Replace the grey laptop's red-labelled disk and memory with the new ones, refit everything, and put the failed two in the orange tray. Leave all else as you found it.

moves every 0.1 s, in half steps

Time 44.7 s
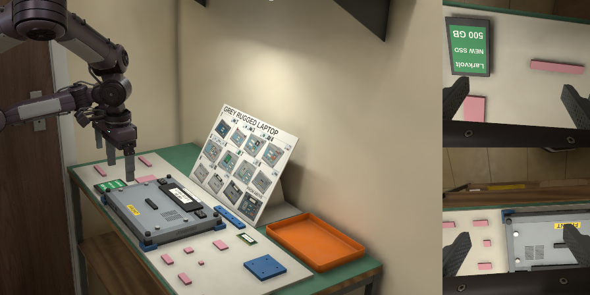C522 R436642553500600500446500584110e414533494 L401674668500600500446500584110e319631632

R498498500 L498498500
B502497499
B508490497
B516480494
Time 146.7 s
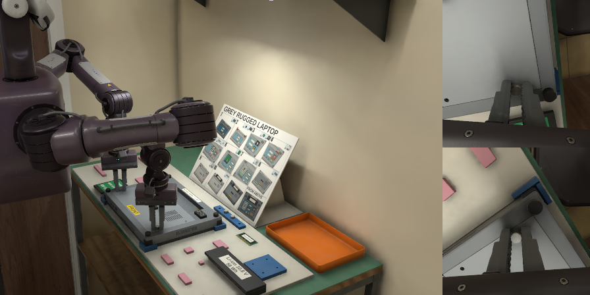C522 R457689565500600500400500499011e485591503 L421689625500600500403500476012e375589672

R498500499501394498500e496480509 L501500498500392500500
R498500499500394500500 L501500498500390500500
R498500499500392500500 L501500498500390500500e503504500
R500500500501392498500 L501500498500392500500
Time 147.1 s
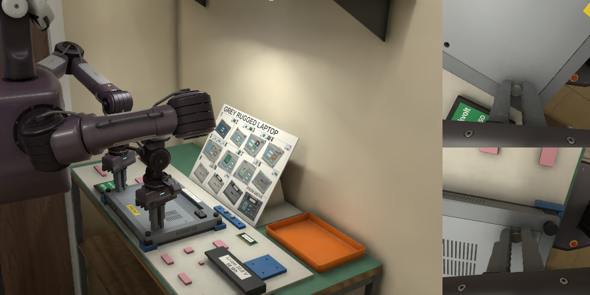C522 R457689565500600500432500427011e484586505 L421689625500600500450500413012e374591673

R500500500501394498500e495476511 L501500498500392500500
R500500500501394498500 L501500498500390500500
R500500500501394498500 L501500498500392500500
R500500500501394498500e492476511 L501500498500392500500
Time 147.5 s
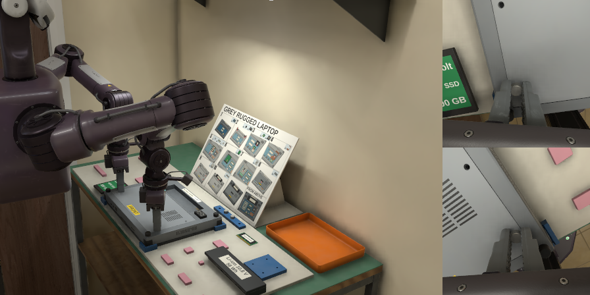C522 R457689564500600500515500401011e483582507 L421689625500600500538500407012e374593673

R500500500501392498500 L501500498500392500500
R500500500500392500500 L501500498501392498500e503504500
R500500500500394500500 L501500498501392498500
R500500500501394498500e489474515 L501500498500392500500
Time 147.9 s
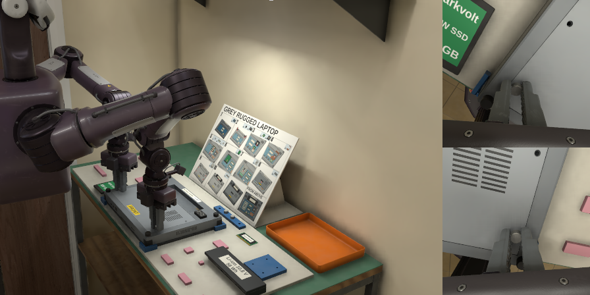C522 R457689564500600500576500435011e481576509 L421689625500600500589500455012e373594673

R499500502503392500500 L501500498500392500500
R499500502500392500500 L501500498500392500500
R499500502500394500500e486476517 L501500498500392500500e504506501
R499500502502394501500 L501500498500394500500
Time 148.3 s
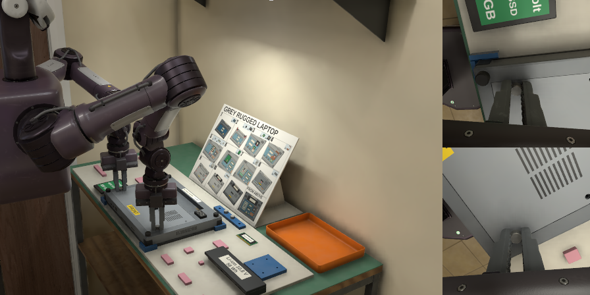C522 R457689564500600499598500520011e478570512 L421689625500600500590500543012e372596673

R499500502502394501500e498496503 L501500498500394500500
R499500502502392501500e503504500 L501500498500392500500e506500499
R499500502502392501500e505508496 L501500498500392500500e508488499
R499500502500394500500 L501500498500394500500
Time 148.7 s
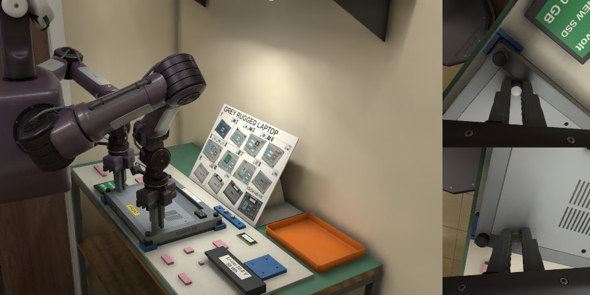C522 R457689564500600500553500585011e477569513 L421689625500600500531500595012e373595673

R497500500500394500500e503506500 L501500498500394500500
R497500500500396500500 L501500498500394500500
R497500500502404501500 L501500498500404500500e503502500
R497500500502418501511 L501500498501420498511
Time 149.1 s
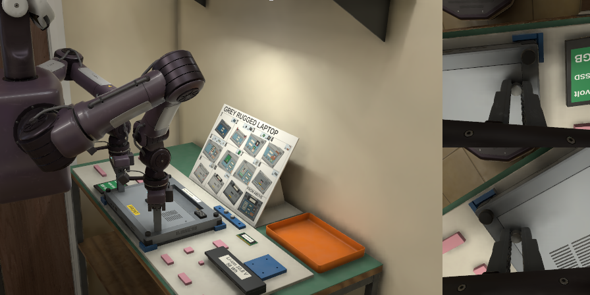C522 R457689564500600500481500598011e476568514 L421689625499600500459500591012e373596673

R497500500500452500500 L501500498501452498500
hold
hold
L500500497500500500500
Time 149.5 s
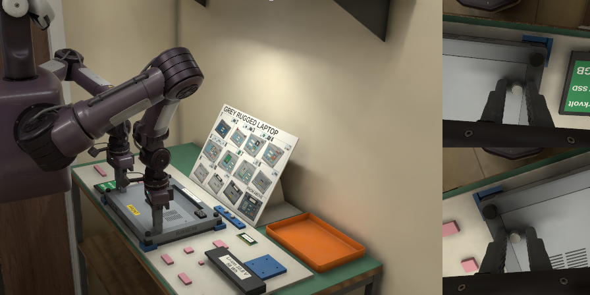C522 R457690565500600500468500595022e476567515 L422689625500600500447500585023e373597673

R500500497500500500500
hold
hold
hold
R498498499500534500500 L498500499500534500500
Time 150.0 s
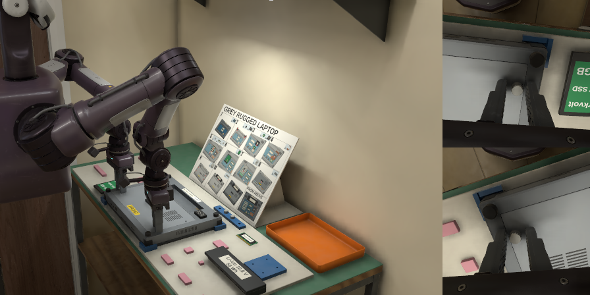C522 R457690565500600500471500596022e476567515 L421689625500600500449500586023e373597673

R498498499500570500500 L498500499500570500500
R500500497500590500500 L500498497500590500500e507492497
R500500497500602500500 L500498497500600500500
R500500497500606500500 L500498497500606500500
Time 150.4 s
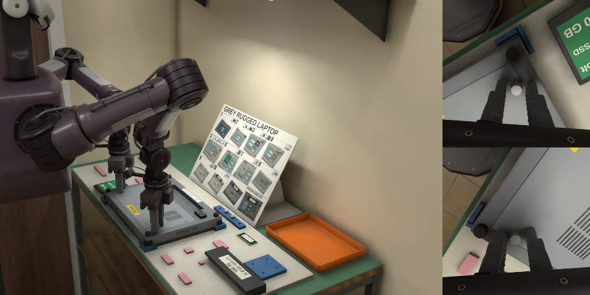C522 R457690565500600500540500592022e478572512 L421689625500600500517500599023e373596673

R500498497501606498500 L497498498500608500500e504492498
R498500499501606498500 L498498499500608500500
R498500499502608501500e511524485 L500498497500606500500
R500498497502608501500 L500500497500606500500
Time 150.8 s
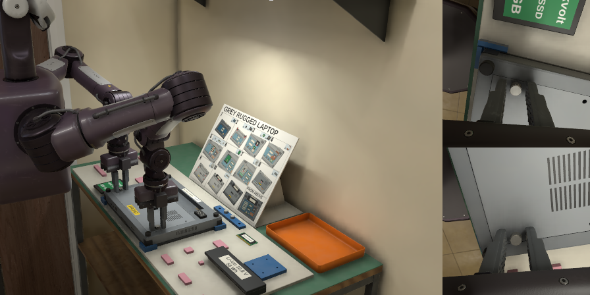C522 R457689565500600500594500534022e481577508 L421689625500600500583500556023e373594673

R500498497500606500500 L498500499500608500500e507488497
R498500499500606500500 L498498499500608500500
R498500499500606500500 L498498499501606498500
R498500499500606500500 L500500497500606500500
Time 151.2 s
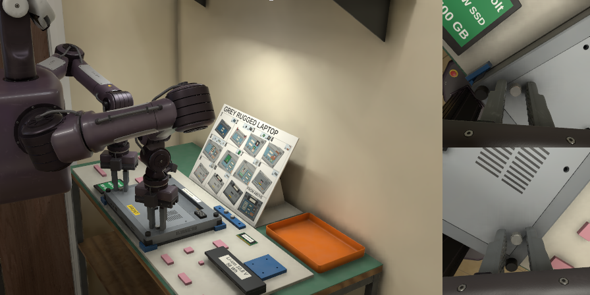C522 R457689565500600500590500456022e483583506 L421689625500600500598500479023e374592673

R500500497500608500500e505520494 L500498497500606500500e507488497
R500500497500608500500 L500498497500606500500
R498498499500606500500 L498498499500608500500
R500498497500606500500 L498498499500608500500e504490498
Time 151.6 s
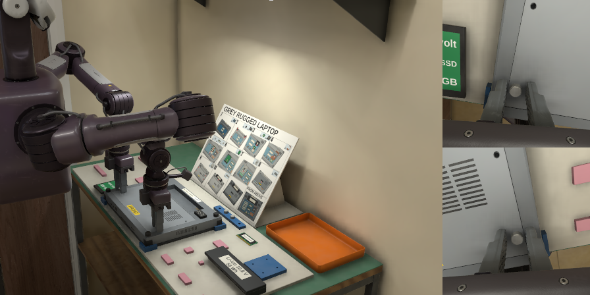C522 R457689565500600500530500405022e484588504 L421689625499600500552500414023e374591673

R497500498500606500500e504518495 L498498499500606500500
R498500499500608500500 L500498497500606500500
R500500497500608500500 L500498497500608500500
R500498497500606500500e502518494 L498500499500606500500e503490500
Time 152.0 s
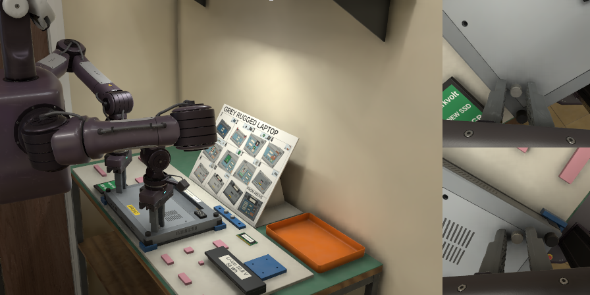C522 R457690565500600500452500412022e485592502 L421689625500600500474500404023e375588672

R498498499500606500500e499494504 L498500499500606500500
R498498499500606500500e498492506 L500498497500606500500
R498500499500606500500 L498498499500608500500e499510502
R498500499500608500500e501504498 L498498499500608500500
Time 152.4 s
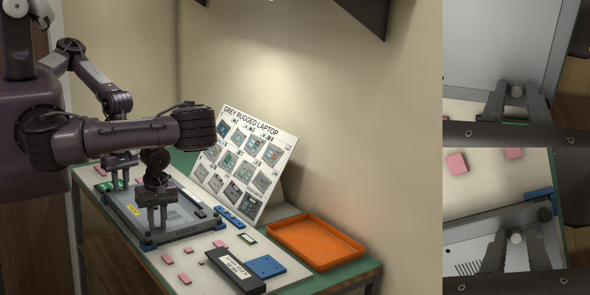C522 R457690565500600500403500474022e485593503 L421689625500600500412500452023e376587672

R500498497500608500500e500494500 L498500499500606500500
R500498497500606500500 L500498497500606500500
R498500499500604500477e504514495 L498498499500604500477
R498500499500596500500 L498500499500596500500
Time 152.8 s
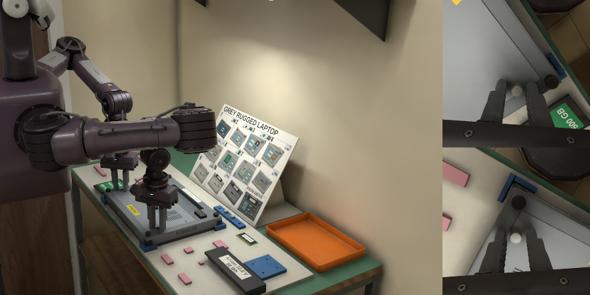C522 R457690565500600500414500551022e485594502 L421689625500600500404500529023e376586672

R500500497500580500500 L500500497500580500500
R500498497500548500500 L500498497500548500500
hold
hold
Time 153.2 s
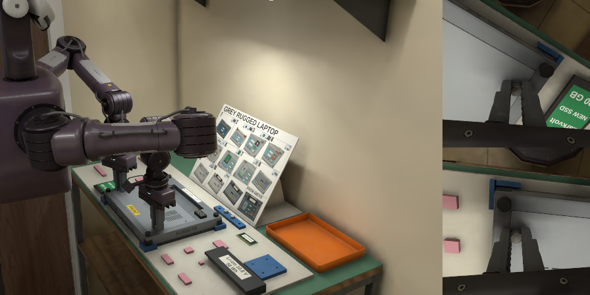C522 R457690565500600500432500574011e485596502 L421689625500600500417500556012e376586671

hold
R498498499502466501500e498492503 L500498497500464500500
R498498499502432501500 L500498497500428500500
R498498499500412500500e498482506 L500498497500406500500e502506501
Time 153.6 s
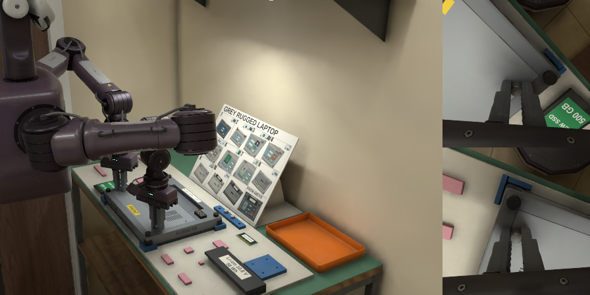C522 R457690565500600500412500547011e485594502 L421689625500600500403500524012e375587672

R498498499500400500500 L500498497500396500500
R498498499500396500500 L500498497500392500500
R498500499501396498500e497478508 L500498497500392500500e499508502
R498500499502396501500 L501498498500392500500
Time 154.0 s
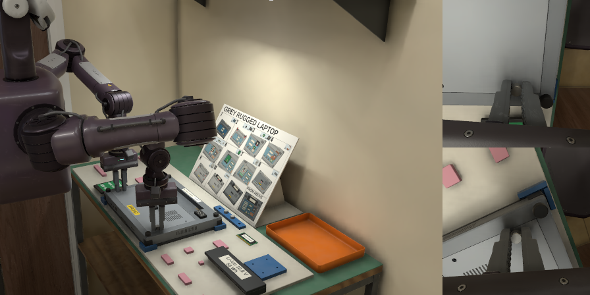C522 R457690565500600500402500481011e485590503 L421689625500600500411500455012e375589672

R500500497500394500500 L501498498501390498500
R500500497500394500500e496480509 L502498497501390498500
R501500498500396500500 L501498498500392500500
R501500498501396498500 L501498498500392500500e499504502
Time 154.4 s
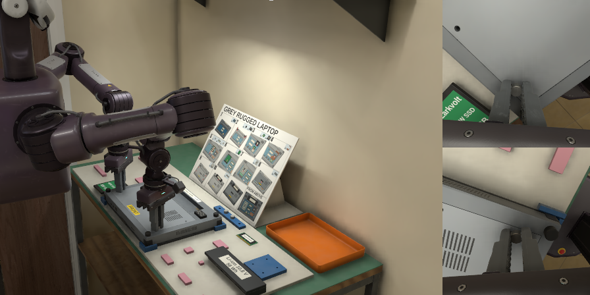C522 R457690565500600500445500417011e484586505 L421689625500600500472500404012e374591673

R501500498501394498500 L501498498501390498500
R500500500500394500500e493476513 L501498498501390498500
R500500500500396500500 L501498498500390500500
R500500500501396498500 L501498498500392500500
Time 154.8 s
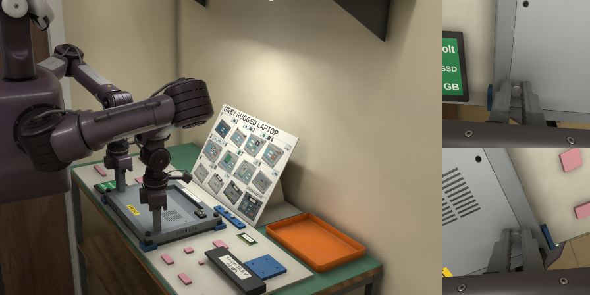C522 R457689564500600500530500405011e482581507 L421689625500600500561500421012e373593673

R500500500501396498500e492476511 L501498498500392500500e503504500
R500500500500394500500 L501498498500390500500
R500500500502396501500 L501498498502390501500
R499500502502396501500e488474513 L501498498502392501500
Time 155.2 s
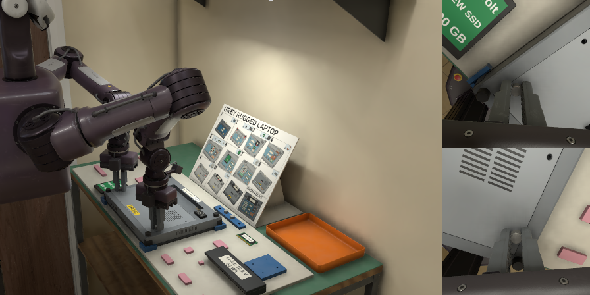C522 R457689564500600500589500455011e481576509 L421689625500600500600500491012e373594673

R499500502501394498500 L501498498500392500500e504502498
R499500502503394500500 L501498498501390498500
R499500502502396501500 L501498498500390500500
R499500502500396500500e496494509 L500498497500392500500
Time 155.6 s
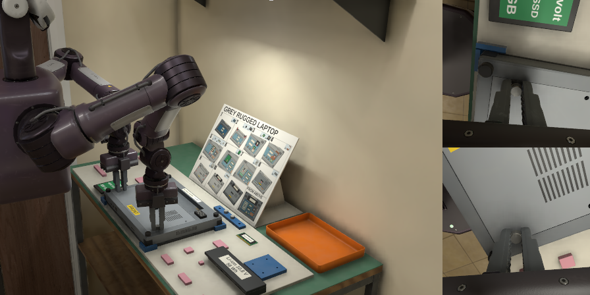C522 R457689564500600500597500522011e478570512 L421689625500600500581500559012e373596673

R499500502501396498500 L500498497500394500500
R499500502502406501500e496494505 L500500497500402500500e503502500
R497498500502422501500e505512496 L500500497500418500500e505486496
R497496500502454501500 L500496497500452500500
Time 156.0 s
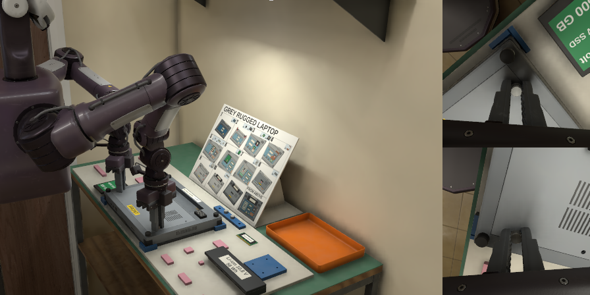C522 R457689564500600499560500580011e477570513 L421689625500600500522500598012e373596673

R497494500502484501500 L500494497
L500494497
L500496497501500498500
hold
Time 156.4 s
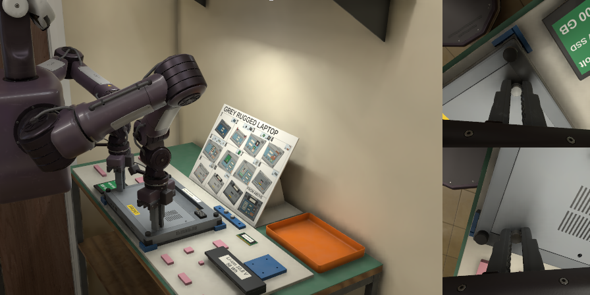C522 R457689565500600500554500584011e478570512 L421689625500600500514500599012e373595673

hold
R500478500 L501478498
R503462500501504498500 L504462498500504500500e498470499
R513468502501510498500 L510468500500510500500e510462493
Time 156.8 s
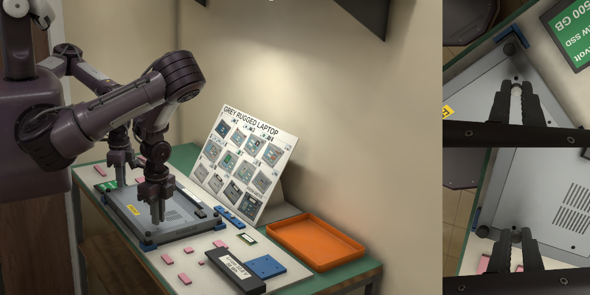C522 R458684565500600500556499583011e477567510 L422684625500600500516500599012e372592673

R524484505500518500500 L522484501500516500500e516472494
R541494512499526502500 L538494505500526500500
R550500516500532500500 L546498508500532500500
R552500517500536500500 L549498508500536500500
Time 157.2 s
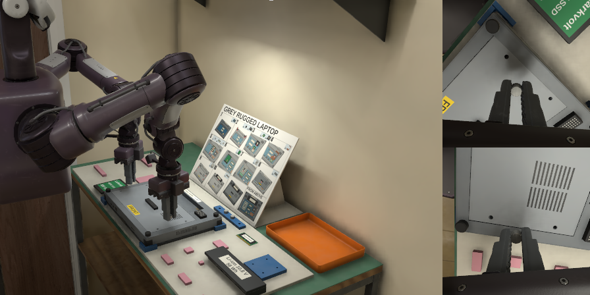C522 R467683568500600500572500569011e477568509 L431683627500600500536500593012e378588671

R552500517500536500500 L550498506500536500500
R552500517501536498500 L550498506500536500500
R553500516501536498500 L549500508501536498500
R552498517500536500500 L549500508501536498500
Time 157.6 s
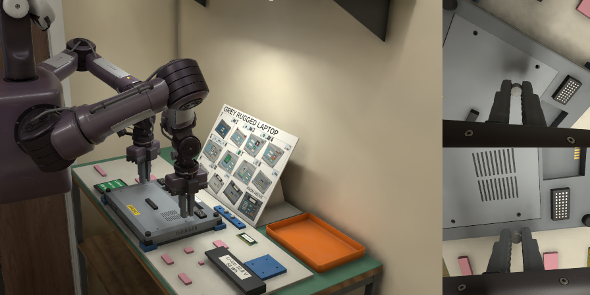C522 R479683572500600500588500547011e479571509 L442683629500600500560500580012e385587669

R552498517500536500500 L550500506500536500500
R552500517501538498500 L550498506500536500500
R552500517501538498500 L549498508501536498500e541490478
R552498517500536500500 L549498508501536498500e538488478
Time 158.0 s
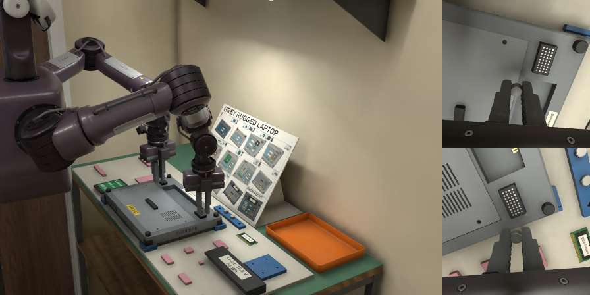C522 R489683576500600500597500523011e480575512 L452683630500600500578500563012e393585665

R553498516500536500500 L549498508501536498500
R552500517501536498500 L550498506500536500500
R552500517501536498500 L550500506500536500500
R552498517500536500500 L549500508501536498500
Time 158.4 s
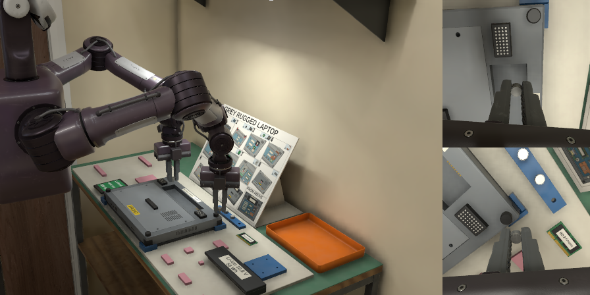C522 R502683581500600500600500492011e480579516 L464683632500600500593500536012e401584660

R552498517500536500500 L547498507501536498500
R550498516501534498500 L549498508500536500500
R545502516501532498500 L547498507500534500500
R535514513500526500500 L538498505501528498500
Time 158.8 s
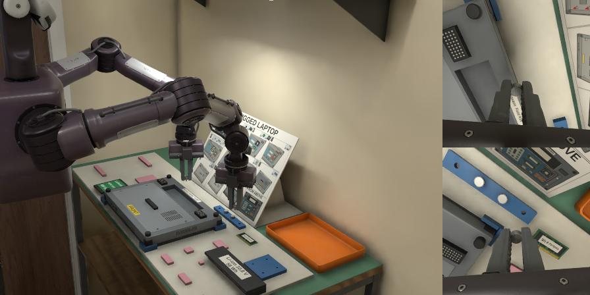C522 R513684585500600501594500467011e480583522 L475683634500600500599500511012e408584655

R524526508498518499500 L526498504501520498500
R510538503500510497500e500548524 L512498501500512500500
R503544500501504498500
R500530497
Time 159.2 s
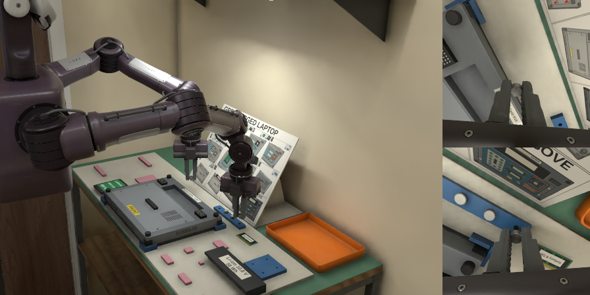C522 R516693586500600500592500461011e480592526 L478683635500600500600500503012e411583652

R500508497
L498498499
R497498498
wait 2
R497506498499500502500
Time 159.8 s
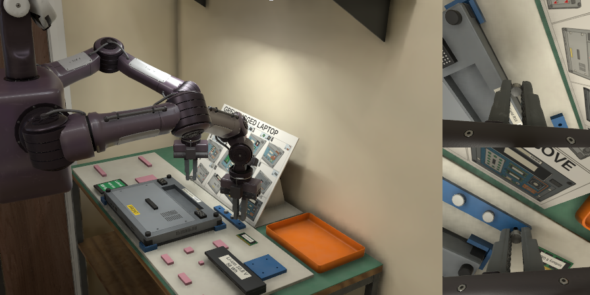C522 R516693586500600500592500461011e480592526 L478683635500600500600500503012e411584652

R496514499
R497516500
R500514497500500500511
R498508496
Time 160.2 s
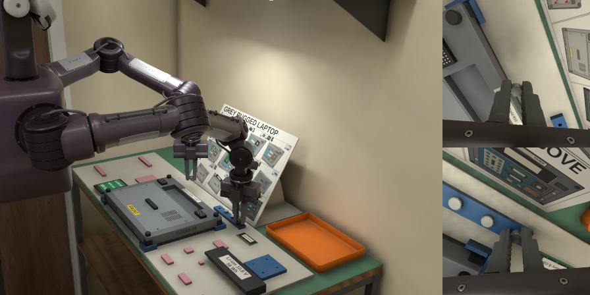C522 R516697586499600500592500461011e480595527 L478683635500600500600500503012e411584652

hold
hold
hold
hold
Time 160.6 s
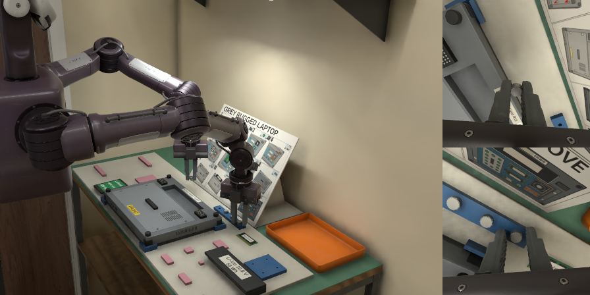C522 R516697586499600500592500461022e480595527 L478683635500600500600500503012e411584652

R498472499
R497446498
R496438495500504500500 L503498492500508500500
R495448489500508500500 L511498485500516500500
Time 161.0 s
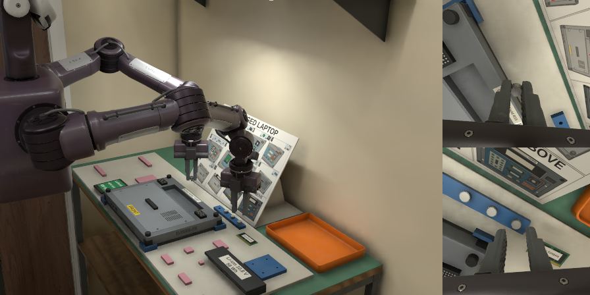C522 R516687586500600500591500459022e480590525 L479683634500600500600500499012e411584652

R494466484500516500500 L519498477500526500500
R493484475500526500500 L524500473500532500500
R493494473500532500500 L527500470500534500500
R491496469500536500500 L526498467501536498500
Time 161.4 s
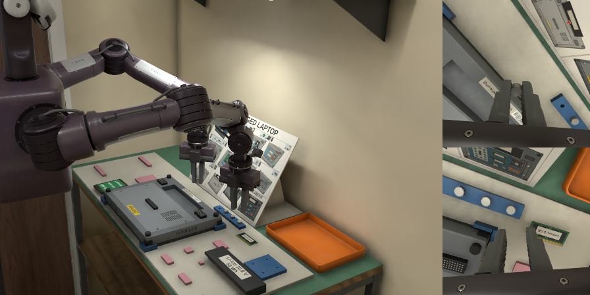C522 R515683581500600500581500442022e481587519 L484683628500600500597500475012e417583646

R489496467500538500500 L525496469501536498500
R489496467500538500500 L525496472500534500500
R491496469500536500500 L525498472500534500500
R492496470500536500500 L525500469500536500500
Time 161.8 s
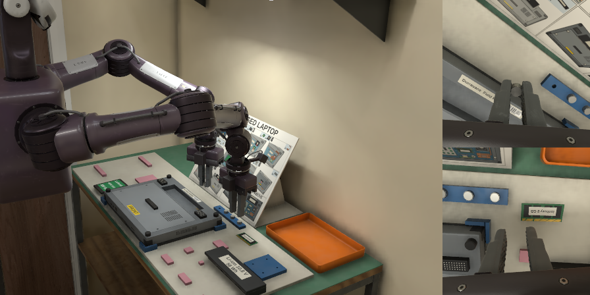C522 R513683575500600500564500423022e483588511 L490683622500600500588500453012e422583638

R489496470500538500500 L525500469500536500500
R488496469499538502500 L525498472501534498500
R489496470499536502500 L525498472500534497500
R489496470500536500500 L524498473498534499500e523518458
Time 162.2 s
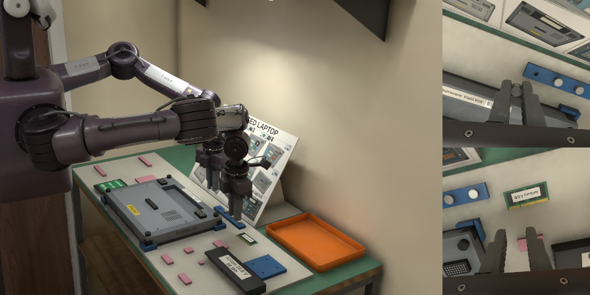C522 R511682568499600500537500407022e484589503 L497683615500600500570500429012e426583630

R489496470500536500500e502500474 L522500474500534500500e522526459
R489496470500536500500e498490479 L520502475500530500500e521526461
R489494470500538500500e497486480 L516514482500522500500e518530468
R489494470500538500500e498494479 L508528489500514500500e515534472
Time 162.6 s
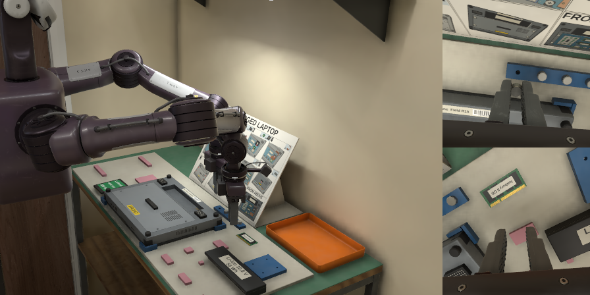C522 R510681561500600500509500400022e484587496 L501686610500600500555500416012e430588623

R491496471500536500500 L502540494500508500500e513544482
R491496471500536500500 L498542499e510546490
R489496470500536500500 L496528502e506534492
R488496472498536499500e497496480
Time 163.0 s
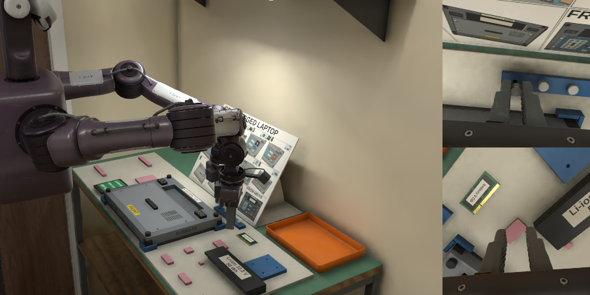C522 R508681554500600500481500402022e484588489 L502693610500600500553500415012e432595621

R490496476498530499500e497490490
R493496483499520502500e497492493
R496496492500510500500
R498498499500504500500
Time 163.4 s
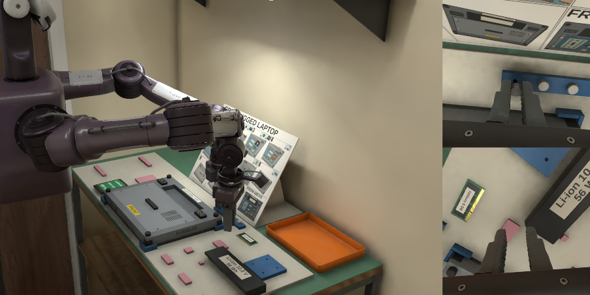C522 R507681551500600500468500405022e483586486 L502693610500600500553500415012e432596621

hold
hold
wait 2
R494498501 L493498503
L490498503
